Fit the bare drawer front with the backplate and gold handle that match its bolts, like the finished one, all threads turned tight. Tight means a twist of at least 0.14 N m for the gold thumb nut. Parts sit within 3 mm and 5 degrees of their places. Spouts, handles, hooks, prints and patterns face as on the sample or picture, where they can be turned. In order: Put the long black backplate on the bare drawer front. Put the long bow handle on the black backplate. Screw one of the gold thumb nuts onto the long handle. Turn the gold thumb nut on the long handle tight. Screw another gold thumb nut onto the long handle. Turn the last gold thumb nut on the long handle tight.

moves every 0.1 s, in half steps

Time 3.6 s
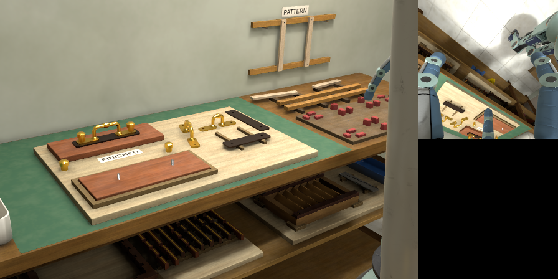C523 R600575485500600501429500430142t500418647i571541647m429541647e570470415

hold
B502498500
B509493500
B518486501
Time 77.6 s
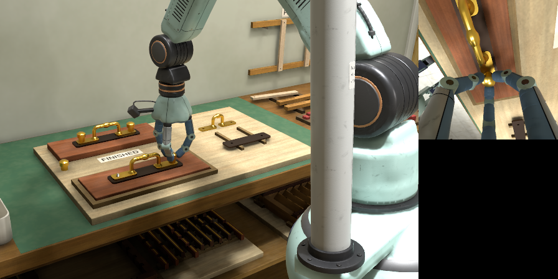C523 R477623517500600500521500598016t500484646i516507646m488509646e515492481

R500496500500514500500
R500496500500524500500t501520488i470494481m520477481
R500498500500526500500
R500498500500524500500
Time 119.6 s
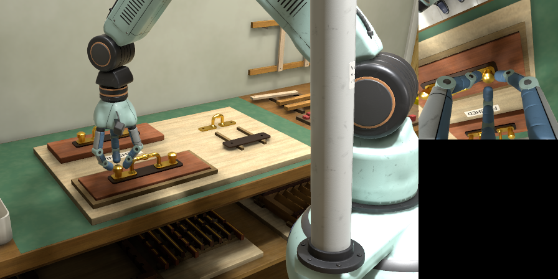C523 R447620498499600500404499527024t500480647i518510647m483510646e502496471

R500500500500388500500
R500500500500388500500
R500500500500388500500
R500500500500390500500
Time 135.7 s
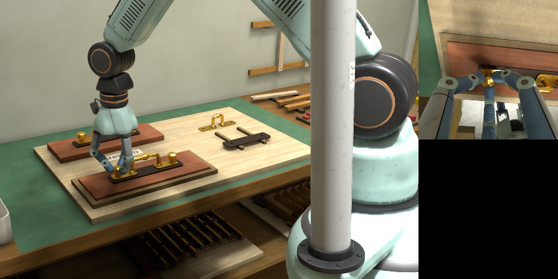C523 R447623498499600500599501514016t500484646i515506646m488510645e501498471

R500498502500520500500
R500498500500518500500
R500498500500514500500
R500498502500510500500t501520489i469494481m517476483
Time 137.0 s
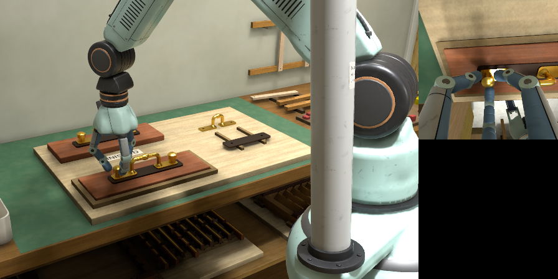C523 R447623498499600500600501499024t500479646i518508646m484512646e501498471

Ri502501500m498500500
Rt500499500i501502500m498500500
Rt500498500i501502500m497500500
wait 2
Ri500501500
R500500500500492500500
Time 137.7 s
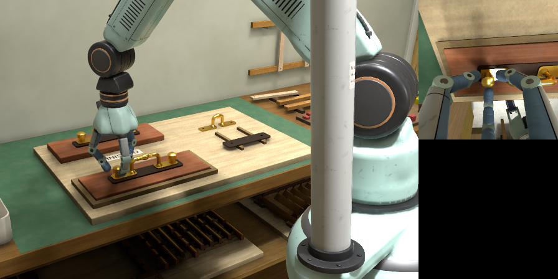C523 R447623498499600500600501500030t500477646i520511646m481512646e501498471

R500500500500456500500
R500500500500420500500
R500500500500402500500
R500500500500398500500
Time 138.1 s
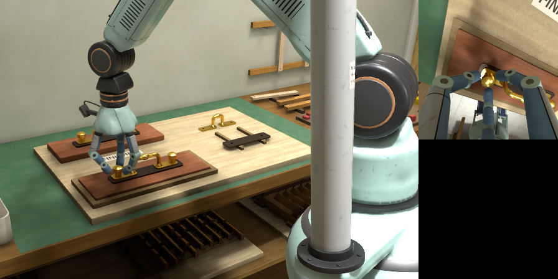C523 R447623498499600500583500556030t500477646i520512646m480512646e501498471

R500500500500396500500
R500500500500404500500
R500500500500440500500
hold
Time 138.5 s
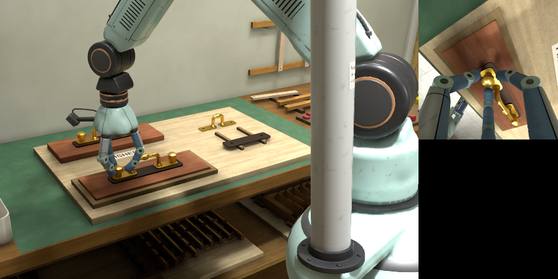C523 R447623498499600500541500591030t500477646i520512646m480512646e501498471

hold
hold
Rt500504500i496498500m503498500
hold
Ri496498500
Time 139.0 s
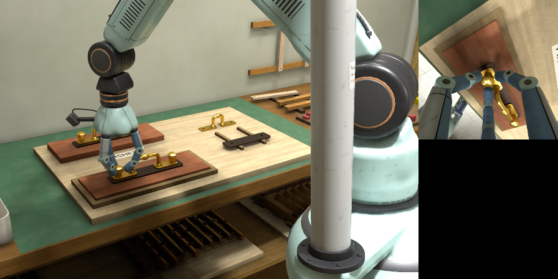C523 R447623498499600500541500591024t500480646i517510646m483511646e501498471

Rt500504500i496497500m503498500
Rt500504500i496497500m503498500
hold
Rt500501500i499499499m500499500
Rt500508496i489493494m510494495
Rt500517491i479488486m520488487
Rt500522487i472484480m526485481
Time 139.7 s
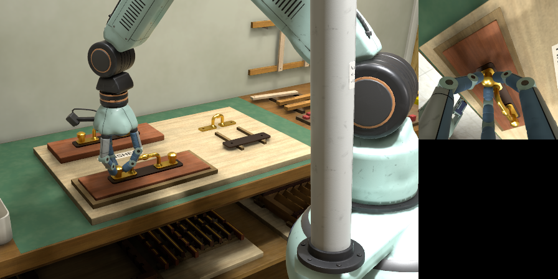C523 R447623498499600500541500591017t500483646i514508646m486508646e501498471

R500498500500510500500t500519490i476486484m522487486
R500498500500528500500t500514493i481488489m517490490
R500498500500540500500
R500498500500542500500t500515492i479489487m517488489
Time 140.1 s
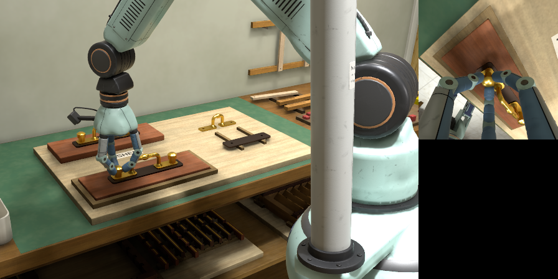C523 R447623498499600500553500585016t500484646i515507646m487509645e501498471

R498498500500538500500t500518491i475489484m518486487
R498498500500534500500t500520489i471489481m519483485
R498498500500530500500t500521488i470489480m519481484
R498498502500528500500i470490480
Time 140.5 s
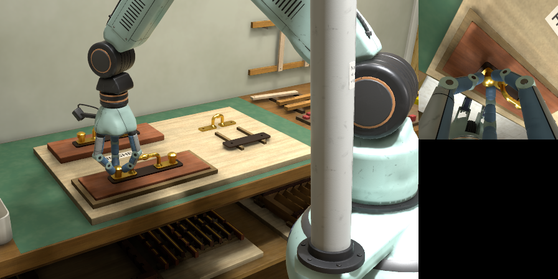C523 R447623498499600500576500565016t500484646i516504646m490512645e501498471

R498498502500524500500i469491480m518479484
R498498502500520500500i468493481
R498498502500518500500i468494481m516477484
R498498502500518500500
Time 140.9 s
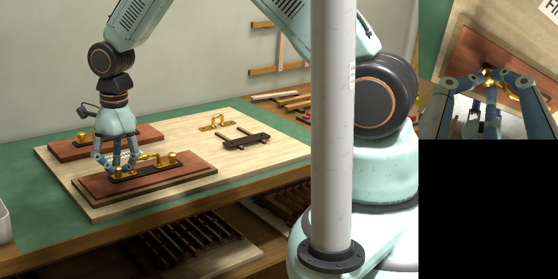C523 R447623498500600500585500553016t500484645i517503646m491513645e501498471

R500498502500516500500t501520489i467495480m515475484
R500498500500512500500t501520489i468497481m515474484
R500498500500508500500
Rt501520489i467498481m514472483
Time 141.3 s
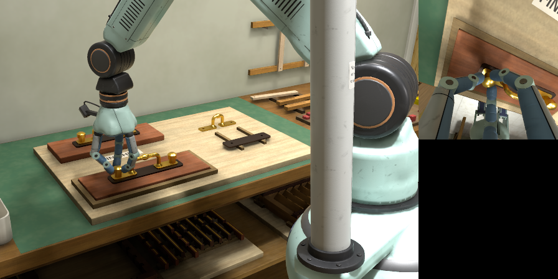C523 R447623498499600500589501546015t500484645i516502645m490513645e501498472

hold
Rt501520489i467500481m514471483
hold
Rt501520488i467501481m514469482
Rt501520488i466502481m513469482
R502496498t501520489m513468482
Rt502520489i466503482
Rt502520489
R500496500t502520488i466503481
Rt502520489
R500496500502504500500t502520489
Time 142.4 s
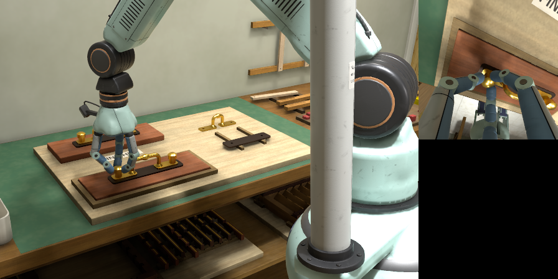C523 R447623498499600500589501546015t500484645i515504646m489513645e501498471

R500496500502514500500t502520489
R502496498500522500500t502520488
R502496498500522500500t502520489m514468481
R500496500500522500500t502520489
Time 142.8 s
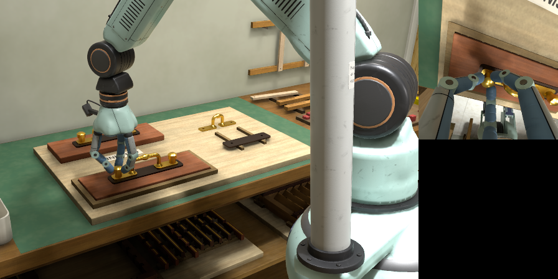C523 R447623498500600500593500537015t500484645i514505646m489513645e501498471

R500498500500520500500t502520489
R500496500500518500500t502520489
R500496498500516500500t502520489
R500496498500514500500t502520488
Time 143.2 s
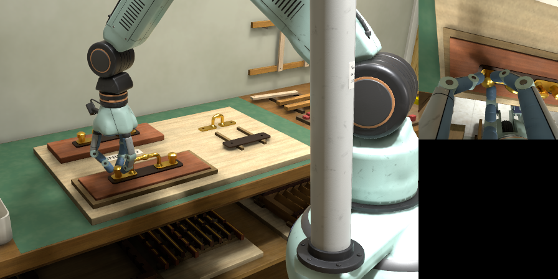C523 R447623498500600500597500525015t500484646i514504646m489513645e501498471

R500496498500510500500t502520488
Rt502520489
Rt502520489
Rt502520489
Rt502515492i475499486m513475486
Rt501505498i492499497m505493497
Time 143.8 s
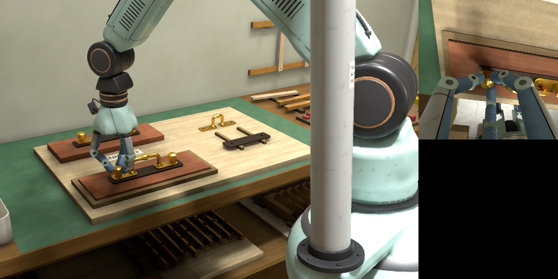C523 R447623498500600500598500522015t500484645i513504645m489513645e501498471

Rt500499500i501501500m499500500
Rt500497500i502502500m497501500
R502498498t500495500i503503500m495501500
hold
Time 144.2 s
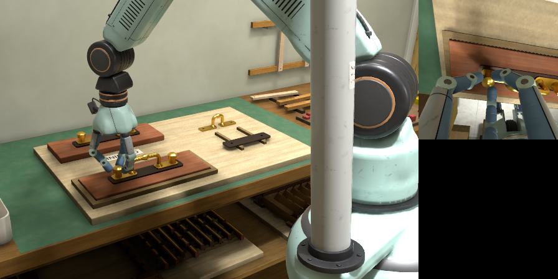C523 R447623498500600500598500521021t500481646i517505646m486515646e501498471

Rt500498500i501502499m498500500
hold
Ri502503500m498498500
Rt500499501i503504501m497497501
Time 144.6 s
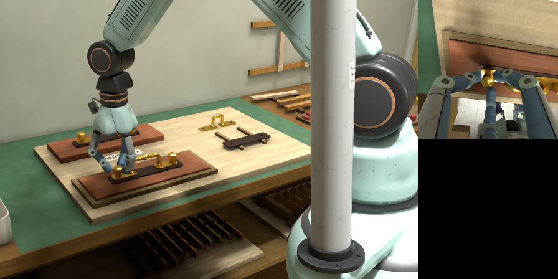C523 R447623498500600500598500521025t500479646i518508645m484515646e501498471

Rt500498501m497497501
Ri502503501m497498501
hold
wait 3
R498502500
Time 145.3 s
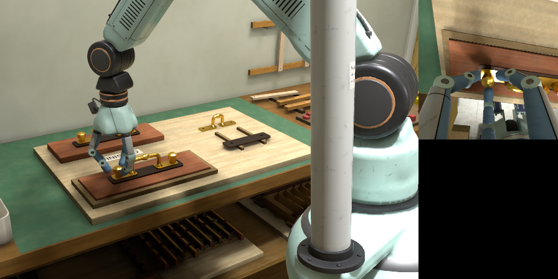C523 R447623498500600500598500521030t500477647i520511646m480512647e501498471

hold
hold
hold
R500474500t500488500i510506500m489505500
R502446500t500481500i516509500m484509500
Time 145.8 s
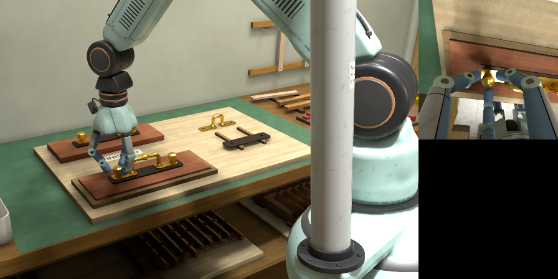C523 R447621498500600500598500521033t500475647i522512647m479513647e502497471

R504420500i514509500
R508406497t500491500
R521404492
R539416485
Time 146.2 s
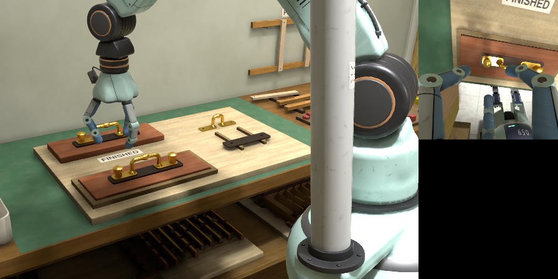C523 R449602497499600500598501521065t500459647i535520647m465520647e511486466

R548448480
R550482480
R531500487
hold
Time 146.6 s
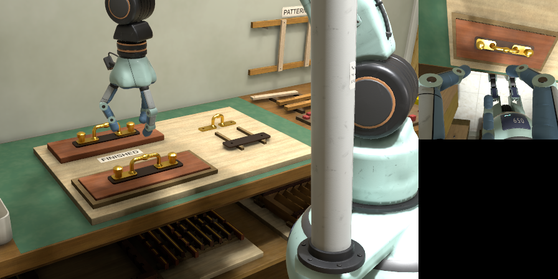C523 R459595493499600500598501521066t500459647i535521647m465521647e519479462

hold
R500500500
hold
hold
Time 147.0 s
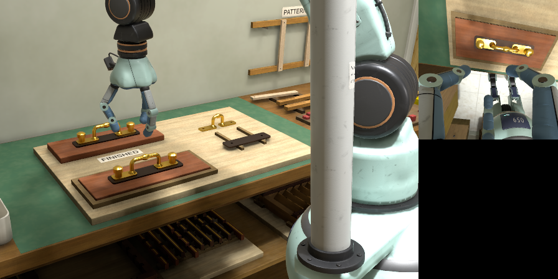C523 R459596493500600500598500521066t500459647i535521647m465521647e519479462

hold
hold
hold
hold
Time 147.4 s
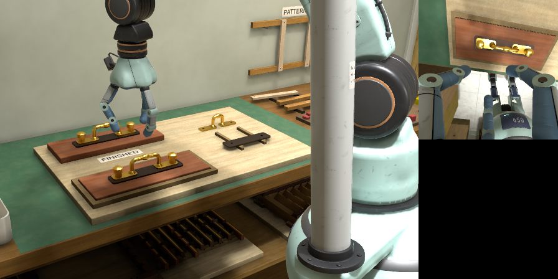C523 R459596493500600500598500521066t500459647i535521647m465521647e519479462

hold
hold
hold
hold
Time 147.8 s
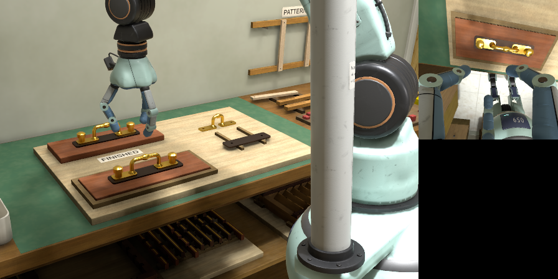C523 R459596493500600500598500521066t500459647i535521647m465521647e519479462

done
